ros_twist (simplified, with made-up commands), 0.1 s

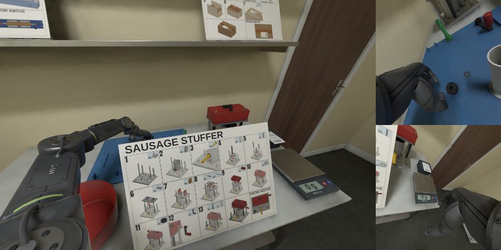R 492 -270 285, 0 1 -100, 100 0 0, 38, tips 13 5 105, 13 74 105, 6 36 62, -9 34 55, -18 33 50. L 540 571 47, 0 0 -100, -97 26 0, 15, tips 14 -20 91, 14 -59 92, 5 -37 62, -8 -34 55, -18 -33 50. Base. Head 30 31. Camera 131 46 562, 74 43 -52, 50 -87 0

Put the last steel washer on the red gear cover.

right_twist: {linear: {x: 0.000, y: 0.000, z: 0.000}, angular: {x: 0.00, y: 0.00, z: 0.00}}
right_gripper: {position: 0.038}
right_thumb: {thumb_x: 0.000, thumb_y: 0.000, thumb_z: 0.000}
right_index: {index_x: 0.000, index_y: 0.000, index_z: 0.000}
right_middle: {middle_x: 0.000, middle_y: 0.000, middle_z: 0.000}
right_ring: {ring_x: 0.000, ring_y: 0.000, ring_z: 0.000}
right_little: {little_x: 0.000, little_y: 0.000, little_z: 0.000}
left_twist: {linear: {x: -0.005, y: -0.048, z: -0.021}, angular: {x: -0.01, y: 0.01, z: -0.44}}
left_gripper: {position: 0.015}
left_thumb: {thumb_x: 0.000, thumb_y: 0.000, thumb_z: 0.000}
left_index: {index_x: 0.000, index_y: 0.000, index_z: 0.000}
left_middle: {middle_x: 0.000, middle_y: 0.000, middle_z: 0.000}
left_ring: {ring_x: 0.000, ring_y: 0.000, ring_z: 0.000}
left_little: {little_x: 0.000, little_y: 0.000, little_z: 0.000}
cmd_vel: {linear: {x: 0.000, y: 0.000}, angular: {z: 0.00}}
head: {pan: 0.00, tilt: 0.00}
